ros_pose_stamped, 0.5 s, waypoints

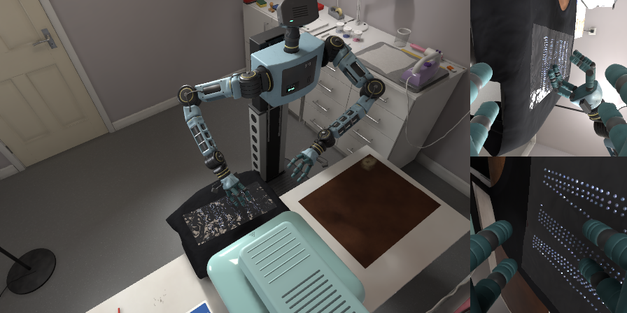R 336 -473 859, 75 13 -64, -63 -11 -77, 55, tips 19 -36 131, 19 35 131, -19 35 131, -19 -36 131. L 374 -213 908, 14 -93 -34, 5 -34 94, 89, tips 19 53 131, 19 -53 131, -19 -53 131, -19 53 131. Camera 995 -825 1991, -59 31 -74, 53 85 -7
right_pose: {position: {x: 0.3361, y: -0.4732, z: 0.8589}, orientation: {x: -0.695, y: 0.582, z: -0.272, w: 0.323}}
right_gripper: {position: 0.0547}
right_thumb: {thumb_x: 0.0186, thumb_y: -0.0362, thumb_z: 0.1312}
right_index: {index_x: 0.0186, index_y: 0.0347, index_z: 0.1310}
right_middle: {middle_x: -0.0186, middle_y: 0.0347, middle_z: 0.1310}
right_ring: {ring_x: -0.0186, ring_y: -0.0362, ring_z: 0.1313}
left_pose: {position: {x: 0.3739, y: -0.2133, z: 0.9076}, orientation: {x: 0.818, y: 0.060, z: 0.042, w: 0.571}}
left_gripper: {position: 0.0894}
left_thumb: {thumb_x: 0.0186, thumb_y: 0.0528, thumb_z: 0.1313}
left_index: {index_x: 0.0186, index_y: -0.0528, index_z: 0.1314}
left_middle: {middle_x: -0.0186, middle_y: -0.0530, middle_z: 0.1313}
left_ring: {ring_x: -0.0186, ring_y: 0.0530, ring_z: 0.1310}

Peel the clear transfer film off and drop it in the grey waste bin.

right_pose: {position: {x: 0.3377, y: -0.4677, z: 0.8554}, orientation: {x: -0.694, y: 0.582, z: -0.271, w: 0.325}}
right_gripper: {position: 0.0590}
right_thumb: {thumb_x: 0.0186, thumb_y: -0.0364, thumb_z: 0.1313}
right_index: {index_x: 0.0186, index_y: 0.0389, index_z: 0.1316}
right_middle: {middle_x: -0.0186, middle_y: 0.0383, middle_z: 0.1312}
right_ring: {ring_x: -0.0186, ring_y: -0.0364, ring_z: 0.1314}
left_pose: {position: {x: 0.3741, y: -0.2136, z: 0.9074}, orientation: {x: 0.818, y: 0.060, z: 0.041, w: 0.571}}
left_gripper: {position: 0.0899}
left_thumb: {thumb_x: 0.0186, thumb_y: 0.0528, thumb_z: 0.1312}
left_index: {index_x: 0.0186, index_y: -0.0532, index_z: 0.1313}
left_middle: {middle_x: -0.0186, middle_y: -0.0534, middle_z: 0.1312}
left_ring: {ring_x: -0.0186, ring_y: 0.0533, ring_z: 0.1309}
